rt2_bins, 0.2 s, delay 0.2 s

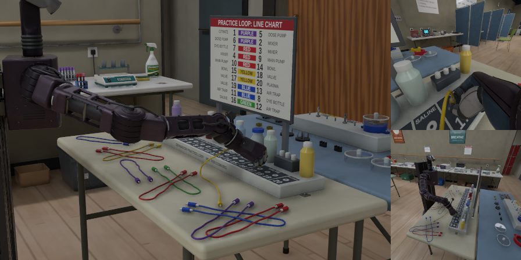R 713 -283 65, 45 48 -75, 71 -71 -3, 2, tips 10 27 104, 14 46 105, 5 38 53, -9 36 47, -18 35 43. Base. Camera 129 -1753 526, 24 94 -22, 97 -25 0

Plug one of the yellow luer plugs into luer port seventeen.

0 128 129 126 128 128 128 255 129 133 125 129 124 125 128 128 128 128 128 128 128 128 128 128 128 128
